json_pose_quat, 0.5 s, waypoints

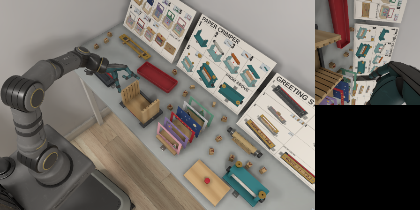R 486 -34 222, -13 -78 -61, 99 -16 0, 61, tips 13 -11 103, 13 89 104, 5 37 62. Base. Camera 55 -513 1079, 42 32 -85, 61 -79 1
{"arm": {"position": [0.486, -0.034, 0.222], "rotation": [0.284, 0.685, 0.581, -0.335], "gripper": 0.061, "thumb": [0.013, -0.011, 0.103], "index": [0.013, 0.089, 0.104], "middle": [0.005, 0.037, 0.062]}, "base": [0.000, 0.000, 0.000]}

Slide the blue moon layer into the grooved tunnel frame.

{"arm": {"position": [0.502, -0.079, 0.218], "gripper": 0.033, "thumb": [0.013, 0.008, 0.105], "index": [0.013, 0.068, 0.105], "middle": [0.005, 0.037, 0.063]}, "base": [0.000, 0.001, 0.000]}
